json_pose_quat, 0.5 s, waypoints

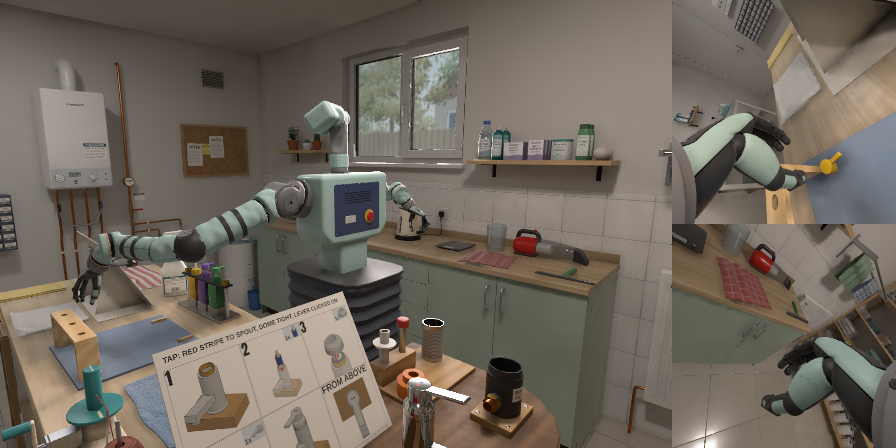R 30 -561 231, 0 0 -100, -72 -69 0, 40, tips 12 13 104, 18 66 105, 3 66 105. L 399 709 136, -9 23 -97, -94 -34 1, 39, tips 13 -13 104, 18 -65 105, 3 -65 105. Base. Camera -973 1001 571, 69 -70 -17, -71 -70 -1
{"right": {"position": [0.030, -0.561, 0.231], "rotation": [0.001, 0.920, -0.391, -0.001], "gripper": 0.040, "thumb": [0.012, 0.013, 0.104], "index": [0.018, 0.066, 0.105], "middle": [0.003, 0.066, 0.105]}, "left": {"position": [0.399, 0.709, 0.136], "rotation": [0.068, -0.813, 0.569, 0.103], "gripper": 0.039, "thumb": [0.013, -0.013, 0.104], "index": [0.018, -0.065, 0.105], "middle": [0.003, -0.065, 0.105]}, "base": [0.000, 0.000, 0.000]}

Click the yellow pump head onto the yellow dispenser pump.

{"right": {"position": [0.031, -0.561, 0.231], "gripper": 0.041}, "left": {"position": [0.400, 0.730, 0.064], "rotation": [0.071, -0.813, 0.568, 0.104], "gripper": 0.040, "middle": [0.003, -0.066, 0.106]}}
